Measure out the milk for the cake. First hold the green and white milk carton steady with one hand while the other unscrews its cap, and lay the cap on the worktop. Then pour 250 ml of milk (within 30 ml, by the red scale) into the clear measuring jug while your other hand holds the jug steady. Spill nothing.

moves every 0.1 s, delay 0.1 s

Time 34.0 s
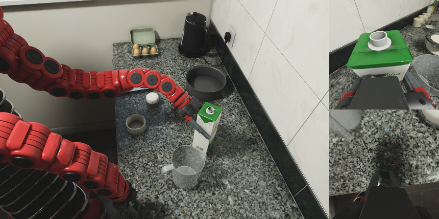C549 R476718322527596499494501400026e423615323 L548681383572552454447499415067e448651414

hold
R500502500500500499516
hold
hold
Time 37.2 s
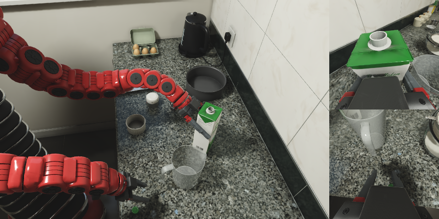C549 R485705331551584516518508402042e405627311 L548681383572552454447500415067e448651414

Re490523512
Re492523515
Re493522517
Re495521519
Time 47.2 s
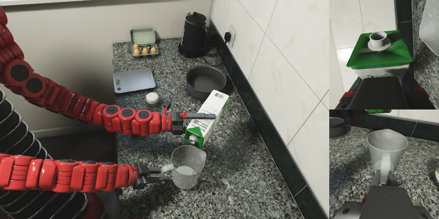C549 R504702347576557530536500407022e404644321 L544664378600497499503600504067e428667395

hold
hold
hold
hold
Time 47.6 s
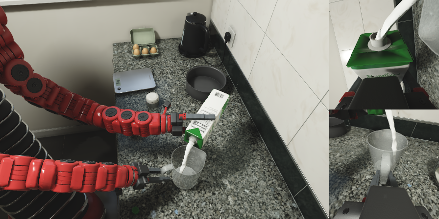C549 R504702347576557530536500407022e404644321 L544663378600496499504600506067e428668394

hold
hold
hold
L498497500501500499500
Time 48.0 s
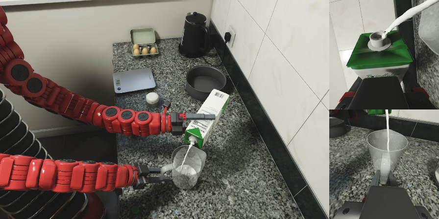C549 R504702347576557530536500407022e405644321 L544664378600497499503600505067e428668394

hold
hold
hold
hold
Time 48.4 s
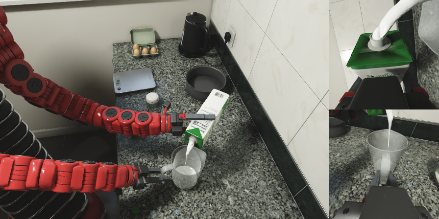C549 R504702347576557530536500407022e404644321 L544663378600496499504600506067e428668394

hold
hold
hold
hold
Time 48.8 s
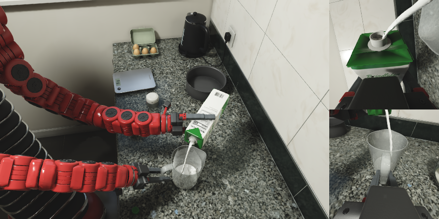C549 R504702347576557530536500407022e404645321 L544664378600496499504600506067e428668394

hold
hold
hold
hold
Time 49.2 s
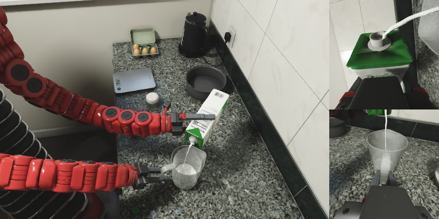C549 R504702347576557530536500407022e404645321 L544664378600496499504600506067e428668394

hold
hold
hold
hold
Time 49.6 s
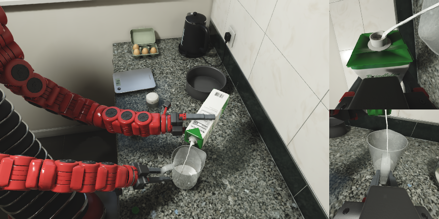C549 R504702348577557529536500407022e404644321 L544664378600496499504600506067e428668394

hold
L498496500503500498500
L498495499505500497500
L498494499507500496500
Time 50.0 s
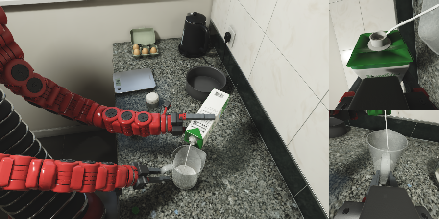C549 R504702347576557530536500407022e404645321 L544663378600495499505600508067e428668394

L497494498507500496500
L497495498506500497500
hold
hold
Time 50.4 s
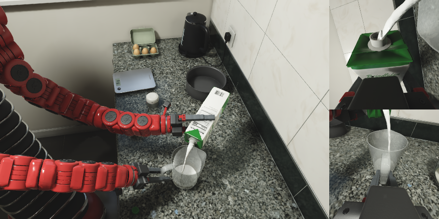C549 R504702347576557530536500407022e404645321 L544663377600491498509599515067e428668394

hold
hold
hold
hold
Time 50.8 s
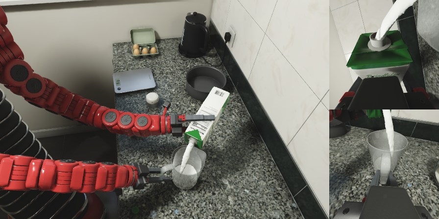C549 R504702347577557529536500407022e404645321 L544663377600491498509598515067e428668394

hold
hold
hold
hold
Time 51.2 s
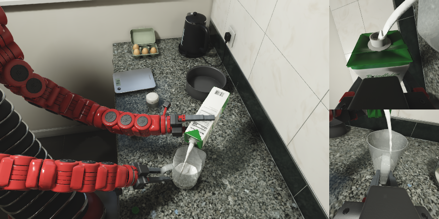C549 R504702347576557530536500407022e404645321 L544663377600491498509598515067e428668394

hold
hold
hold
hold
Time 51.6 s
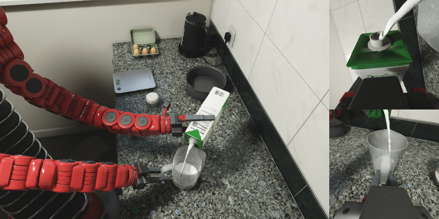C549 R504702347577557530536500407022e404644321 L544662377600491498509598515067e428668394

L498497500499500499500
hold
hold
L498498499499500501500
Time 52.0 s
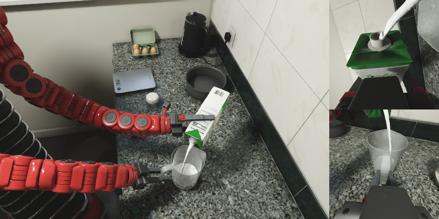C549 R504702348577557529536500407022e404644321 L544662377600490498510598514067e428668394

L498500500494500504500e500502494
L499501502488500507500
L499502503484500509500
L499503502483500510500
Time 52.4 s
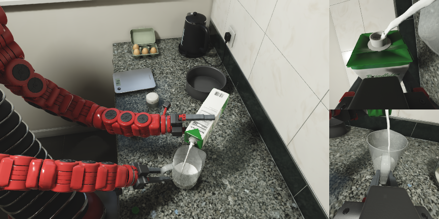C549 R504702347576557530536500407022e404645321 L544664378600497499503600504067e428669393

L498504501482500511500
L498504499482501511500
L498505497482501511500
L498505497482500511500
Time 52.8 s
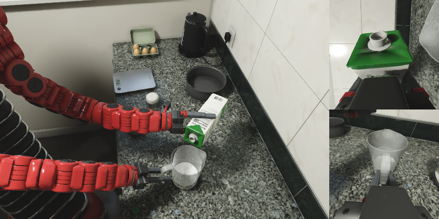C549 R504702347576557530536500407022e404645321 L544666378600509498491598484067e429665396

L497504495482500511500
L496503495482500511500
L495503494482501511500
L495503493483501510500
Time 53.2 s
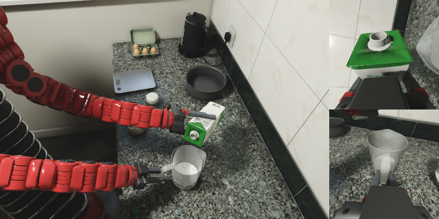C549 R504702348576557530536500407022e404645321 L543668376597522495478590464067e431662398

L496502495
L497499496494500503500
hold
hold
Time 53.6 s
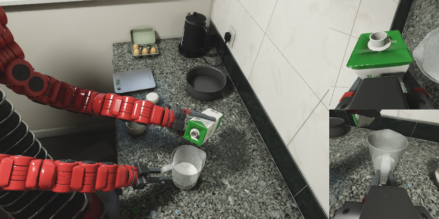C549 R504702347577557530536500407022e404645321 L543669375596527492472584454067e431661399

hold
hold
hold
L498498500
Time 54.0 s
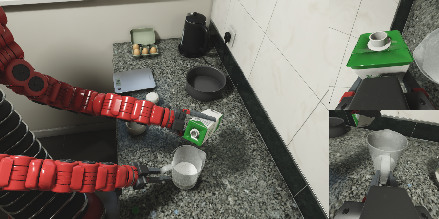C549 R504702347577557530536500407022e404645321 L543669375596527492472584454067e431661399

hold
hold
hold
L498497500
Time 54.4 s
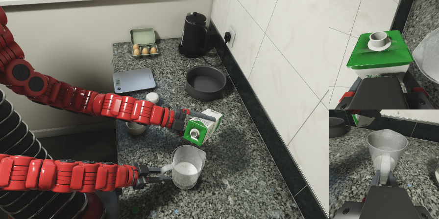C549 R504702347577557530536500407022e404645321 L543669375596527492472584454067e431661399

hold
hold
hold
hold
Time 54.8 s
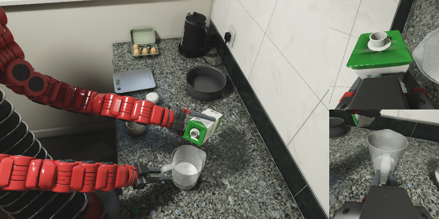C549 R504702347577557530536500407022e404645321 L543669375596527492472584454067e431661399

hold
hold
hold
hold
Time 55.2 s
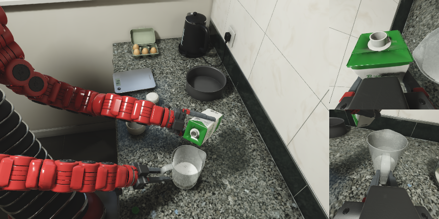C549 R504702347576557530536500407022e404645321 L543669375596527492472584454067e431661399

hold
hold
hold
hold
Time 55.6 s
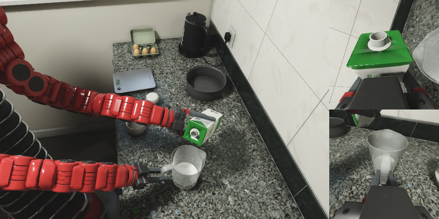C549 R504702347577557530536500407022e404645321 L543669375596527492472584454067e431661399

hold
hold
hold
hold
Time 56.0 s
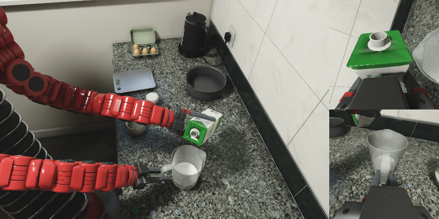C549 R504702347576557530536500407022e404645321 L543669375596527492472584454067e431661399

hold
hold
hold
hold
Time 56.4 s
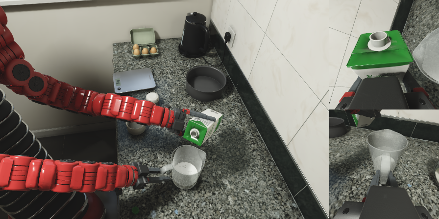C549 R504702347577557530536500407022e404645321 L543669375596527492472584454067e431661399

hold
hold
hold
hold
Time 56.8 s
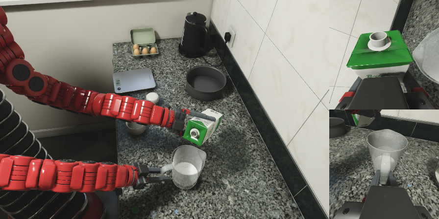C549 R504702347576557530536500407022e404645321 L543669375596527492472584454067e431661399

hold
hold
hold
hold
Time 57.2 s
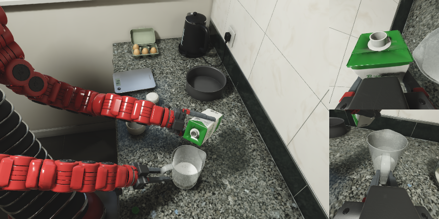C549 R504702347576557530536500407022e404645321 L543669375596527492472584454067e431661399

hold
hold
hold
hold
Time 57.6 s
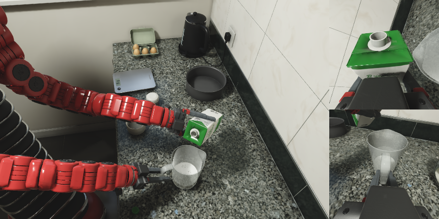C549 R504702347576557530536500407022e404645321 L543669375596527492472584454067e431661399

hold
hold
hold
hold
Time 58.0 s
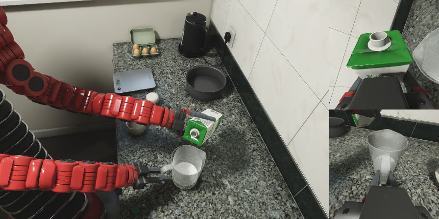C549 R504702347576557530536500407022e404645321 L543669375596527492472584454067e431661399

hold
hold
hold
hold
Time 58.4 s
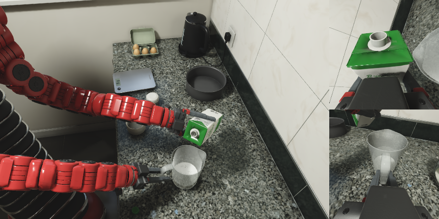C549 R504702347577557530536500407022e404645321 L543669375596527492472584454067e431661399

hold
hold
hold
hold
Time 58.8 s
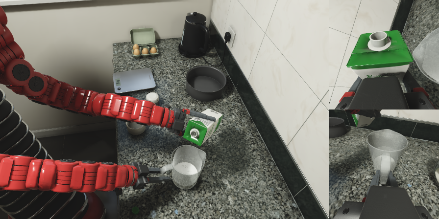C549 R504702347576557530536500407022e404645321 L543669375596527492472584454067e431661399

hold
hold
hold
hold
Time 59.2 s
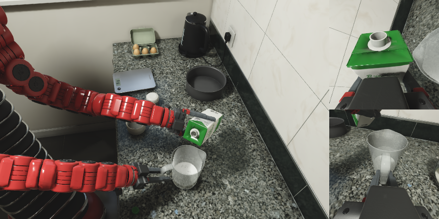C549 R504702347576557530536500407022e404645321 L543669375596527492472584454067e431661399

hold
hold
hold
hold
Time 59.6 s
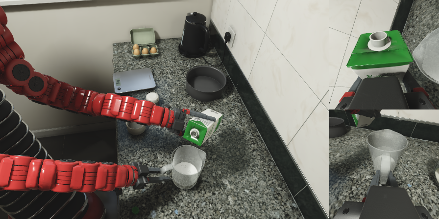C549 R504702347576557530536500407022e404645321 L543669375596527492472584454067e431661399

hold
hold
hold
hold
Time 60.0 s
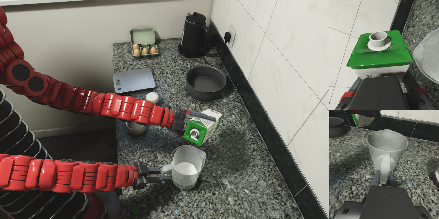C549 R504702347576557530536500407022e404645321 L543669375596527492472584454067e431661399

hold
hold
hold
hold
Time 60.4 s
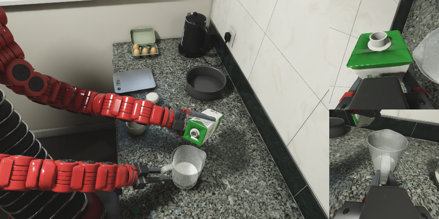C549 R504702347576557530536500407022e404645321 L543669375596527492472584454067e431661399

hold
hold
hold
hold
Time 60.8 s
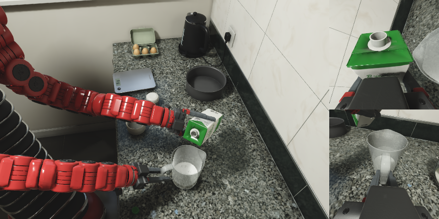C549 R504702347576557530536500407022e404645321 L543669375596527492472584454067e431661399

hold
hold
hold
hold
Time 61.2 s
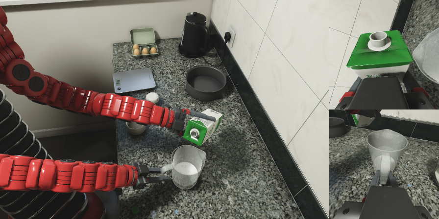C549 R504702347576557530536500407022e404645321 L543669375596527492472584454067e431661399

L500496503507500496500
L501495506514500492500
L502493507519500489500
L501492506520500488500
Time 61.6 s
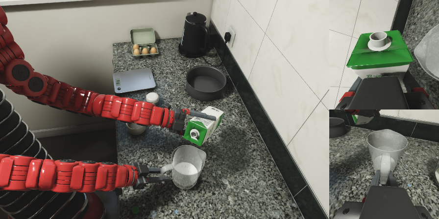C549 R504702347576557530536500407022e404645321 L544668377598522495478591464067e431662399

L500491505519500489500
L500490503519500488500
L499490501519500488500
L499490501519500488500
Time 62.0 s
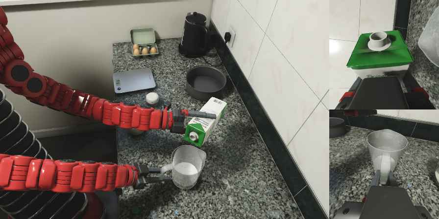C549 R504702347577557530536500407022e404645321 L544666378600509498491598484067e429665397

L498490499519500488500
L497491499519500489500
L497492498517500490500
L496493497514501492500
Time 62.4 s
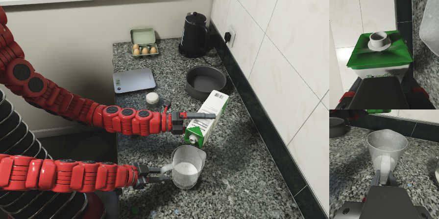C549 R504702347576557530536500407022e404645321 L544664378600497499503600505067e428669393

L497495498509500495500e499503494
L497496498
L498497499502500499500
hold
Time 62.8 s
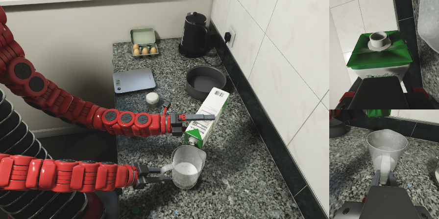C549 R504702347576557530536500407022e404645321 L544663378600492499508599512067e427670392

hold
hold
hold
hold
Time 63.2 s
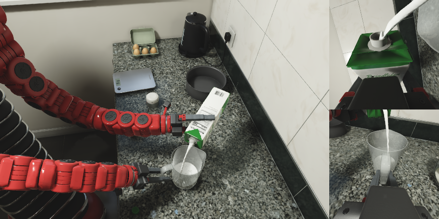C549 R504702347577557529536500407022e404645321 L544663378600492498508599513067e427670392

hold
hold
hold
L498498500499500501500
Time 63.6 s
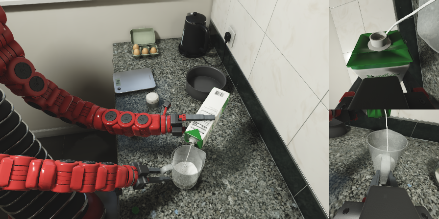C549 R504702348577557529536500407022e404645322 L544663378600492498508599513067e427670392

L498500501493500504500
L499502502487500508500
L499502503482500510500
L499503501480500512500
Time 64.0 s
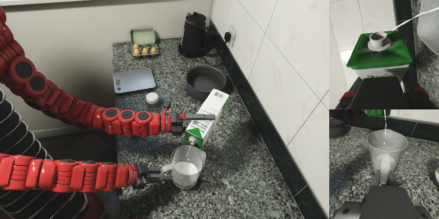C549 R504702347576557530536500407022e404645321 L544664378600499499501600501067e427669391

L498504498479500512500
L497507497479500513500
L496506495479500513500
L496506494479500513500
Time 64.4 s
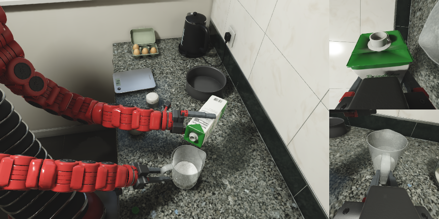C549 R504702347576557530536500407022e404645321 L544667378599514498486597478067e429666395

L495503493479501512500
L495504493481501512500
L495502494486501508500
hold
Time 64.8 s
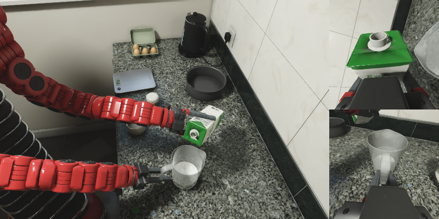C549 R504702348577557529536500407022e404645322 L543669376596527493473586457067e431662397

L498498498
L498498499500500500500
hold
hold
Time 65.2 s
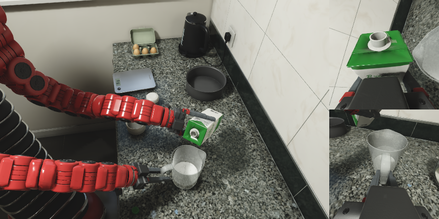C549 R504702347576557530536500407022e404645321 L543669376596528492472585455067e431662397

hold
hold
hold
hold
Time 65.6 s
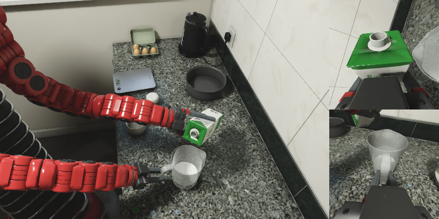C549 R504702347576557530536500407022e404645321 L543669375596528492472585455067e431662397

hold
hold
hold
hold
